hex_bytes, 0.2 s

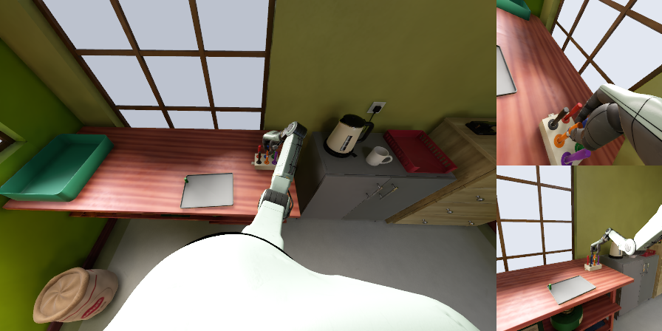R 116 701 656, -4 100 1, -55 -3 84, 1, tips 20 43 148, 22 72 150, 8 54 76, -13 52 67. Camera 1650, 0 79 62, 100 0 0

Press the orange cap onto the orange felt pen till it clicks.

8027FC888800800800FFF800800800800800800800800800800800800
